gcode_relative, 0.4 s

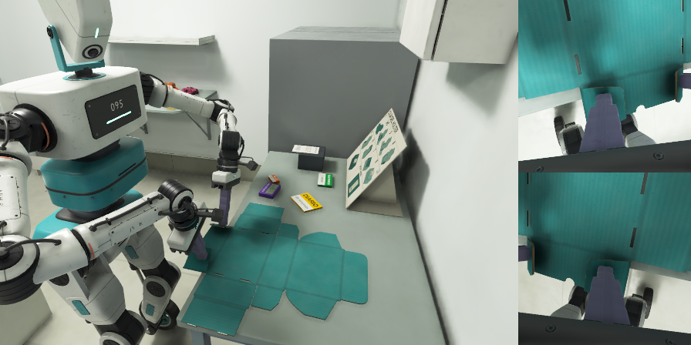R 400 -92 39, 0 34 -94, -2 -94 -34, 0. L 402 66 38, -1 -34 -94, -2 -94 34, 0. Base. Camera 728 -693 650, -23 85 -47, 97 26 0

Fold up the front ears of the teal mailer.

T1 G91 G1 X0.2 Y10.2 Z-14.3 A0.0 B0.0 C0.0 S0.3
T2 G91 G1 X0.3 Y-11.5 Z-13.9
